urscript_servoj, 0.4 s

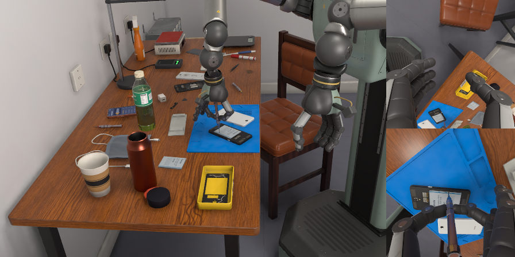R joints 115 28 -128 108 -63 17 -135, 494 -175 72, -6 -4 -100, 51 -86 0, 5, tips 0 -13 129, 23 81 144, 0 10 131, -23 81 144. L joints 139 55 -126 125 -76 15 -26, 472 292 216, 18 0 -98, 98 -2 18, 52, tips 0 36 145, 23 -34 146, 0 -34 146, -23 -34 146. Torso joints 628. Base. Camera 1056 971 770, -33 -80 -49, -90 42 -8
servoj([2.0138, 0.4923, -2.2317, 1.8803, -1.0917, 0.2895, -2.3623]) # right
rq_move(245) # right
set_thumb([0.000, -0.013, 0.129]) # right
set_index([0.023, 0.081, 0.144]) # right
set_middle([0.000, 0.010, 0.131]) # right
set_ring([-0.023, 0.081, 0.144]) # right
servoj([2.4310, 0.9639, -2.2012, 2.1865, -1.3199, 0.2643, -0.4492]) # left
rq_move(149) # left
set_thumb([0.000, 0.036, 0.145]) # left
set_index([0.023, -0.034, 0.146]) # left
set_middle([0.000, -0.034, 0.146]) # left
set_ring([-0.023, -0.034, 0.146]) # left
set_torso([0.628])
set_base([0.000, 0.000, 0.0000])

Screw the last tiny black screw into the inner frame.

servoj([1.9333, 0.5650, -2.1086, 1.8943, -1.1489, 0.2462, -1.4634]) # right
rq_move(255) # right
set_thumb([0.000, 0.008, 0.112]) # right
set_index([0.023, 0.082, 0.144]) # right
set_middle([0.000, -0.023, 0.098]) # right
set_ring([-0.023, 0.082, 0.144]) # right
servoj([2.4278, 0.9642, -2.2026, 2.1880, -1.3175, 0.2601, -0.4477]) # left
set_middle([0.000, -0.034, 0.147]) # left
set_ring([-0.023, -0.034, 0.147]) # left
set_torso([0.630])
set_base([0.000, 0.000, 0.0001])
